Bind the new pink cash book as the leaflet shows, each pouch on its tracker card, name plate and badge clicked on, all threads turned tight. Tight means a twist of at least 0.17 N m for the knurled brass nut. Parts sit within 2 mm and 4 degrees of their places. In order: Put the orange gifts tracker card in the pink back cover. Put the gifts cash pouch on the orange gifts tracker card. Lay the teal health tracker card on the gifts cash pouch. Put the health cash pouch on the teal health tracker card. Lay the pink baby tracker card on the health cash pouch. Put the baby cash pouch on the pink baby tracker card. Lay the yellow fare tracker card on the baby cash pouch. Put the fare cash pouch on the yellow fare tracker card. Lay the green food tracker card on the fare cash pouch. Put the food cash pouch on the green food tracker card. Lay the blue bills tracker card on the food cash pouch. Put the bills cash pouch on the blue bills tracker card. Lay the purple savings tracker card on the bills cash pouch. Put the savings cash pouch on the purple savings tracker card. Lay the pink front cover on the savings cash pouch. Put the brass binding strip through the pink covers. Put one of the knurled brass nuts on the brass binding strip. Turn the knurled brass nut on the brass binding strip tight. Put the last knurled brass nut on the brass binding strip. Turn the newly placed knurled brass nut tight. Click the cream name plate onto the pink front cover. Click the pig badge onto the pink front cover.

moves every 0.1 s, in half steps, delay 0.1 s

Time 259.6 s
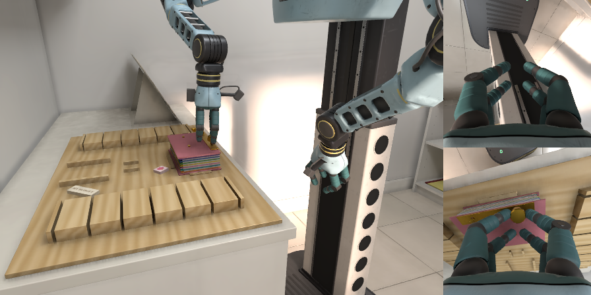C520 R486566445492600500509501400019t519484631i519520631m481511629r481491629e465477508 L567598438512588545438471573019t519518631i519482631m481482631r481518631e581504355

R502496502t500503500i498493498m500501501r500498501
R502490502i498493498
R498484500498500500500t500504499i498494498
R486484498i498494498
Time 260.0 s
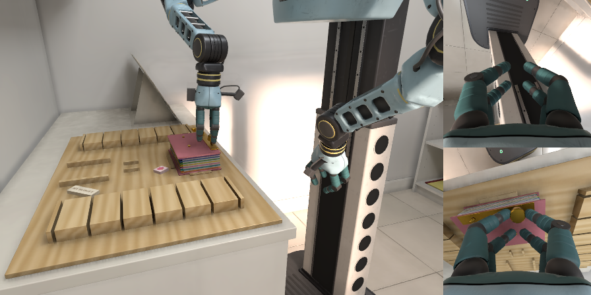C520 R486565445492600500509500400020t519483631i519519631m481512629r481490629e465476509 L567598438512588545438471573019t519518631i519482631m481482631r481518631e581504355

R475488498i498494498
R469492497i498494498
R473496496i498493498
Ri499493498
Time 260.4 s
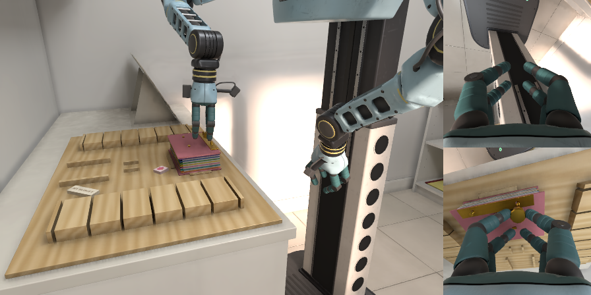C520 R483563444492600499509500400020t519484631i519520631m481512630r481489629e465475510 L567598438512588545438471573019t519518631i519482631m481482631r481518631e581504355

R492498499500500502500i499493498
Ri499493498
Ri499493498
Ri499493498
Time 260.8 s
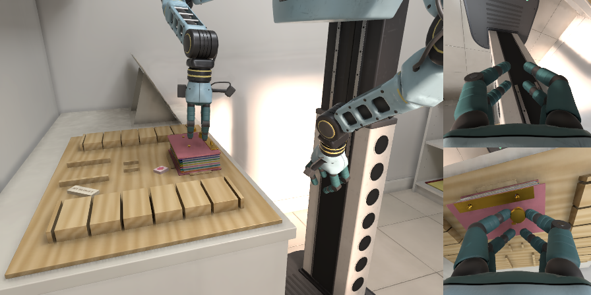C520 R481563444492600499509500400020t519484631i519520631m481512630r481489629e464474510 L567598438512588545438471573019t519518631i519482631m481482631r481518631e581504355

hold
R504500501
R509500503
R512500502
R515500504
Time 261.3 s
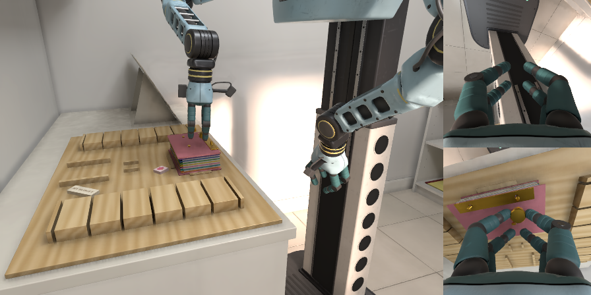C520 R482563444492600499509500400020t519484631i519520631m481512630r481489629e464474509 L567598438512588545438471573019t519518631i519482631m481482631r481518631e581504355

R515500504
R515500504
R515500504
R517500503
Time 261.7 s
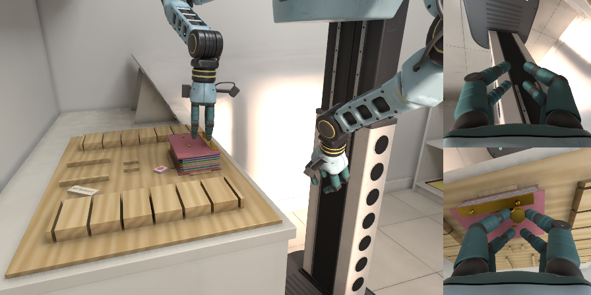C520 R483563444491600499509500400020t519484631i519520631m481512630r481489629e465475509 L567598438512588545438471573019t519518631i519482631m481482631r481518631e581504355

R517500503
R515502504
R511504502
R507508503
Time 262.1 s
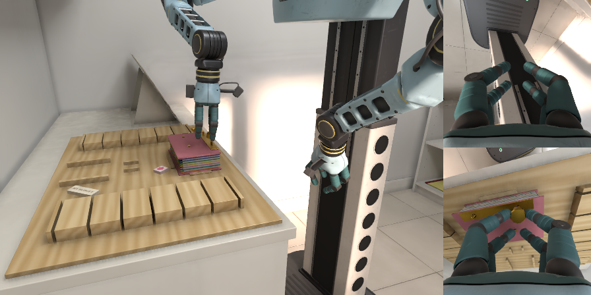C520 R486563445491600499509500400020t519484631i519520631m481512630r481489629e465475509 L567598438512588545438471573019t519518631i519482631m481482631r481518631e581504355

R504510501
R502512502
R502514502
R502514502
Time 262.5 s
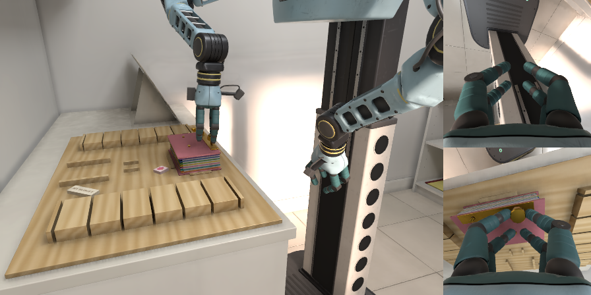C520 R486566445492600499509500400020t519484631i519520631m481512630r481489629e465477508 L567598438512588545438471573019t519518631i519482631m481482631r481518631e581504355

R502514502
R502512502
R502510502
R500498502i500492497m500499499r500501499
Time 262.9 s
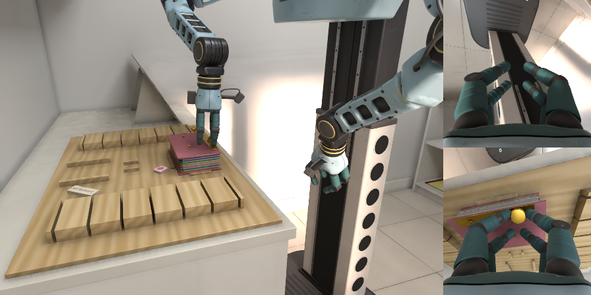C520 R486567445492600499509500400019t519484631i519520631m481512630r481489629e465477508 L567598438512588545438471573019t519518631i519482631m481482631r481518631e581504355

R500494502i500494498m500500499r500500499
hold
Ri500494498
hold
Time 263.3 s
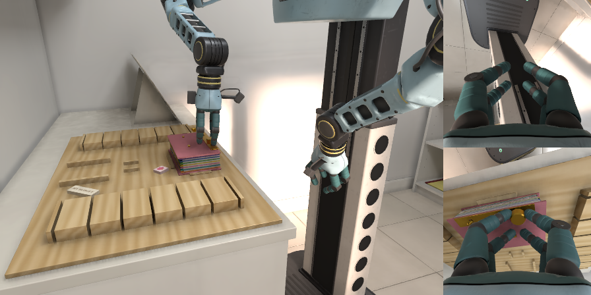C520 R486567445492600499509500400018t519485631i519518631m481512629r481490628e465477508 L567598438512588545438471573019t519518631i519482631m481482631r481518631e581504355

hold
R503498504500520500500t500505499i500493498m500498500r500502500
R503496506500544500500i500492498m500497500r500503500
R504498512500584500500i500491498
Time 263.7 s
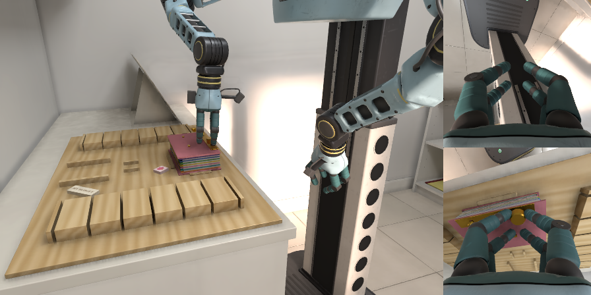C520 R486567445492600500500500400017t519485631i519518630m481511629r481491628e465478508 L567598438512588545438471573019t519518631i519482631m481482631r481518631e581504355

R506498515500616500500t499506498i500490497m500497499r500503499
R508498515500640500500t499507497i500489496m500496498r500504498
R510498515500650500500i500488496
R514500512500654500500t500508497i500487496m500496499r500504499
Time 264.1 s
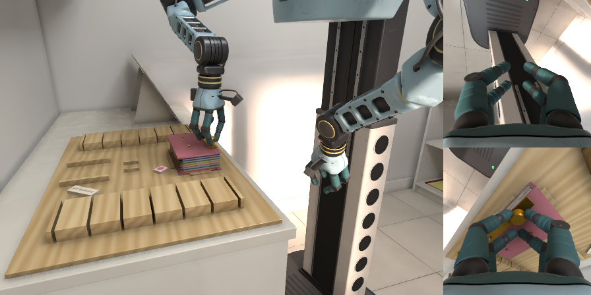C520 R488567447494600506433500425016t518486630i519518631m481508628r481494627e467483511 L567598438512588545438471573019t519518631i519482631m481482631r481518631e581504355

R516500510500654500500t500509497i500485495m500495498r500505498
R517500507500654500500t500511496i500482493m500492497r500508497
R519500503500654500500t500510496i500483493m500493497r500506497
R518500499500654500500t500508497i500485494m500496498r500504498
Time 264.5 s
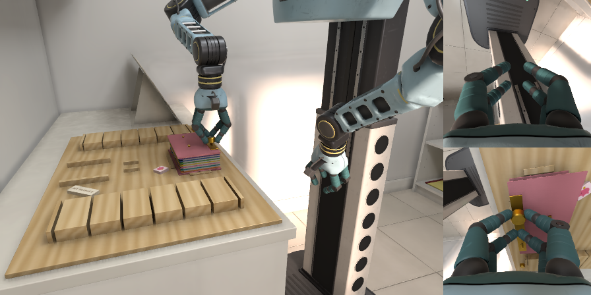C520 R490567448500600508400500493015t518486630i519518631m481507628r481495627e469487513 L567598438512588545438471573019t519518631i519482631m481482631r481518631e581504355

R517500495500654500500t500507498i500488496m500499500r500501500
R515500492500654500500t500506498i500490497m500500501r500500501
R513500490500654500500t500505498m500501500r500499500
R510500486500654500500t500504499i500492498m500502501r500498501
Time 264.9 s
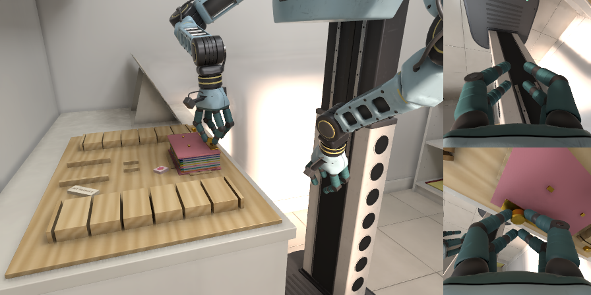C520 R493567446507600505441500580016t519486631i519518631m481508629r481494628e474495517 L567598438512588545438471573019t519518631i519482631m481482631r481518631e581504355

R506500487500654500500t500503499i500494498m500503501r500497501
R504500485500654500500m500503501r500497501
R500500486500654500500t500503499i500495499m500503501r500497501
R496500486500654500500
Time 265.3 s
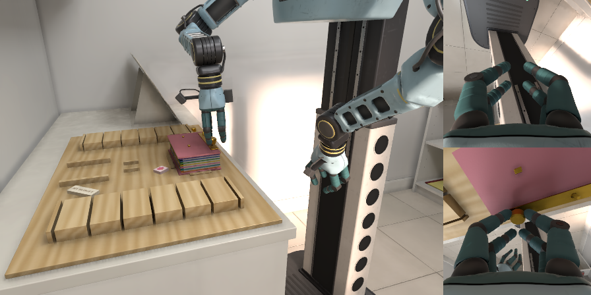C520 R493567444508600498525500597017t519485631i519518631m481511629r481491629e478500520 L567598438512588545438471573019t519518631i519482631m481482631r481518631e581504355

R492500487498654500500t500507498i500491497m500497499r500503499
R490498489498654500500t500508497i500489496m500494498r500506498
R489498492498654500500
R487498496500654500500t500506498i500491497m500498499r500502499
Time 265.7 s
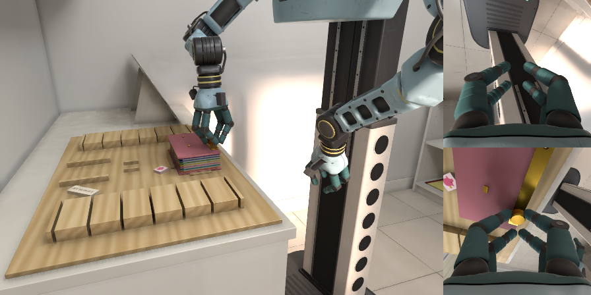C520 R491567442503600492591500542016t519485631i519517631m481508628r481494628e483506522 L567598438512588545438471573019t519518631i519482631m481482631r481518631e581504355

R486500498500654500500t500505499i500493498m500502501r500498501
R484500503500654500500t500504499i500495498m500503501r500497501
R487500506498650500500t500503499i500496499m500504501r500496501
R489498508498630500500t500503499i500497499m500504501r500496501
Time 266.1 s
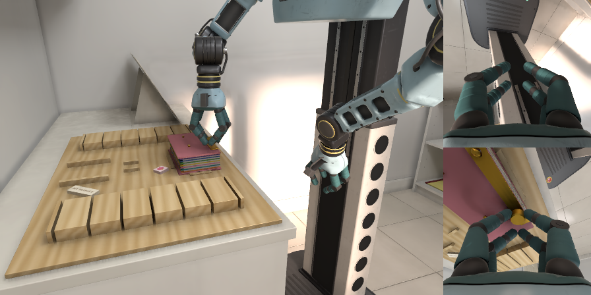C520 R488567442498600493594500466017t519485631i519518631m481510629r481492629e489510522 L567598438512588545438471573019t519518631i519482631m481482631r481518631e581504355

R493498507500602500500t500502499m500504501r500496501
R497498505500562500500t500503499i500495498m500501500r500499500
R498500502500532502500t500506498i500491497m500496499r500504499
R500500502t500508497i500488496m500493497r500508497
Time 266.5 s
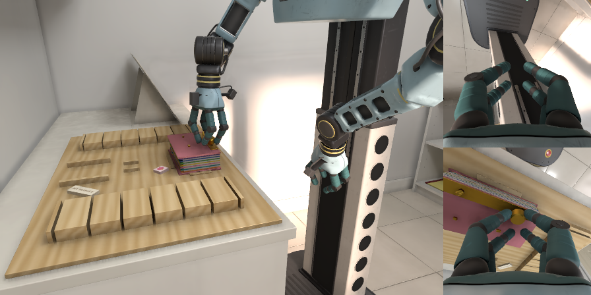C520 R487567443494600495561500421017t519485631i519518631m481512630r481489629e495515522 L567598438512588545438471573019t519518631i519482631m481482631r481518631e581504355

Rt500507498i500491497m500496498r500505498
Rt500504499i500493498m500501500r500499500
Ri500494498m500503501
R502498500500496500500t500502500i500497500m500501501r500499501
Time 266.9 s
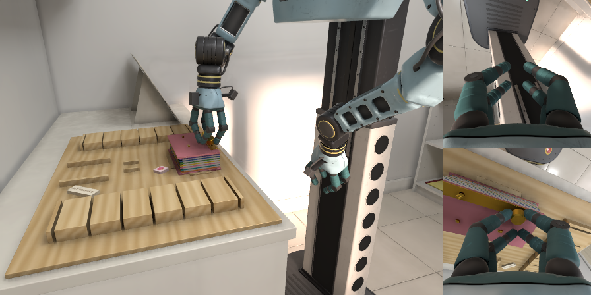C520 R487567443493600495560500420016t519485631i519518631m481510629r481492628e495515522 L567598438512588545438471573019t519518631i519482631m481482631r481518631e581504355

R502498500500490500500t500501500i500499500m500499500r500502500
R502496500500478500500t500498500i500502500m500500499r500500499
R504498497500460500500t500496499i500504499m500503499r500497499
R505498495500432500500t500492499i500508499m500509501r500489501
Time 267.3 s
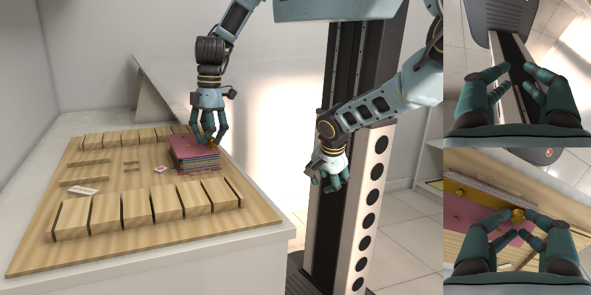C520 R487566443494600494569500427020t519483631i519520631m481510628r481492628e494514522 L567598438512588545438471573019t519518631i519482631m481482631r481518631e581504355

R509498494500400500500i500506500m500511502r500487502
R513498494498374500500i500502500m500510502r500488502
R518498497498360500500r500492502
R518500499500356500500m500504501
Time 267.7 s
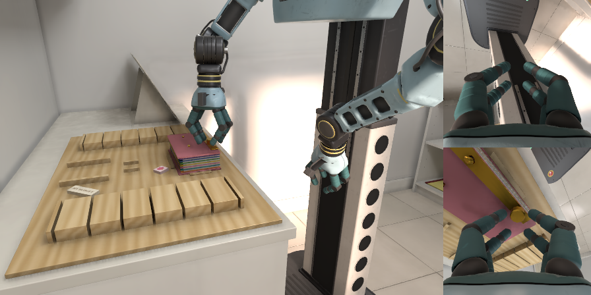C520 R489566441498600491599500483032t519476630i519525631m481521630r481480630e488510523 L567598438512588545438471573019t519518631i519482631m481482631r481518631e581504355

R519500503500354500500t500500501r500497501
R517500505500354500500
R515498508500354500500
R514498512500354500500
